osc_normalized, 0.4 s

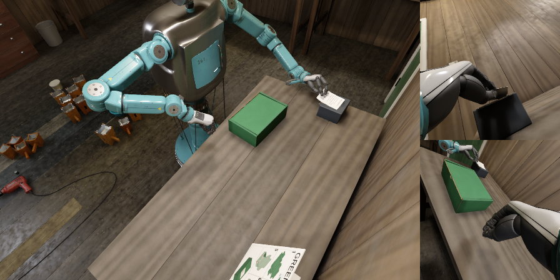R 362 -264 931, 2 12 -99, 83 54 8, 0, tips 15 43 124, 21 53 125, 4 50 125. L 642 285 896, 80 -47 -37, -42 -1 -91, 0, tips 15 -41 123, 21 -50 126, 4 -56 124. Base. Camera 910 -765 1804, -46 42 -79, 75 66 -9

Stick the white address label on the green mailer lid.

[0.000, 0.000, 0.000, 0.000, 0.000, 0.000, 1.00, 0.000, 0.000, 0.000, 0.000, 0.000, 0.000, 0.000, 0.000, 0.000, 0.040, 0.002, 0.243, 0.000, 0.000, 0.000, 0.99, -0.002, 0.029, 0.011, 0.000, -0.016, 0.009, 0.000, 0.000, 0.000, 0.000, 0.000, 0.000]
